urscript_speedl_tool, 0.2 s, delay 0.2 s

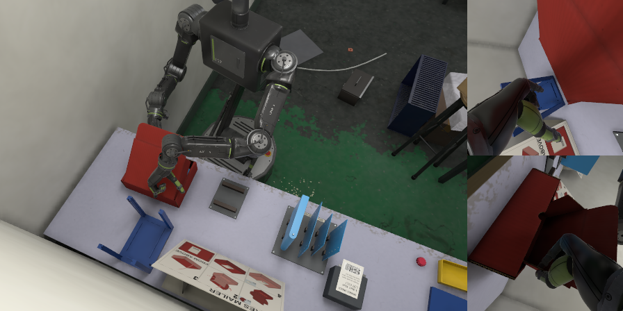R -358 1158 619, -65 31 -69, 72 -4 -70, 1, tips 16 25 124, 19 37 120, 6 45 63, -10 43 56, -22 42 51. L -232 1121 420, 30 81 -50, 94 -33 4, 67, tips 15 9 123, 15 -103 125, 7 -43 74, -10 -40 66, -22 -39 60. Base. Camera 1280, 1 89 46, 100 -1 0

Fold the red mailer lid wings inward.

speedl(in_tool([0.000, -0.003, 0.001, 0.00, 0.00, 0.00]), a=5) # right
rq_move(255) # right
set_thumb([0.000, 0.000, 0.000]) # right
set_index([0.000, 0.000, 0.000]) # right
set_middle([0.000, 0.000, 0.000]) # right
set_ring([0.000, 0.000, 0.000]) # right
set_little([0.000, 0.000, 0.000]) # right
speedl(in_tool([0.076, -0.104, -0.019, -0.30, 0.37, 0.03]), a=5) # left
rq_move(76) # left
set_thumb([0.000, 0.000, 0.000]) # left
set_index([0.000, 0.000, 0.000]) # left
set_middle([0.000, 0.000, 0.000]) # left
set_ring([0.000, 0.000, 0.000]) # left
set_little([0.000, 0.000, 0.000]) # left
set_base([0.000, 0.000, 0.00])
